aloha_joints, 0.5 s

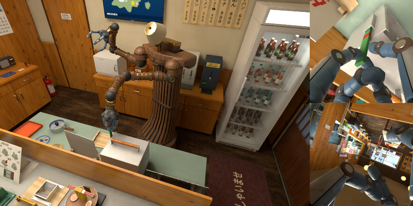R joints 80 92 -22 128 85 -98 -24, 526 -428 793, 90 0 -43, 16 93 34, 0, tips 0 34 122, 74 0 179, 0 32 179, -75 0 179. L joints -40 94 84 86 -89 -81 -16, 831 284 350, 23 13 -96, -83 -48 -26, 0, tips 0 32 179, 11 0 180, 0 26 113, -11 0 180. Torso joints 369. Base. Camera 1226 1192 1319, -56 -58 -60, -73 68 3
[-0.705, 1.634, 1.469, 1.504, -1.545, -1.420, -0.282, 0.00, 0.000, 0.032, 0.179, 0.011, 0.000, 0.180, 0.000, 0.026, 0.113, -0.011, 0.000, 0.180, 1.392, 1.603, -0.389, 2.236, 1.490, -1.707, -0.425, 0.00, 0.000, 0.034, 0.122, 0.074, 0.000, 0.179, 0.000, 0.032, 0.179, -0.075, 0.000, 0.179, 0.369, 0.000, 0.000, 0.000]

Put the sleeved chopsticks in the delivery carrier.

[-0.711, 1.589, 1.512, 1.522, -1.501, -1.375, -0.292, 0.00, 0.000, 0.033, 0.179, -0.004, 0.000, 0.171, 0.000, 0.026, 0.114, 0.004, 0.000, 0.171, 1.392, 1.605, -0.387, 2.234, 1.491, -1.708, -0.425, 0.00, 0.000, 0.034, 0.122, 0.074, 0.000, 0.179, 0.000, 0.033, 0.179, -0.075, 0.000, 0.179, 0.368, 0.000, 0.000, 0.000]
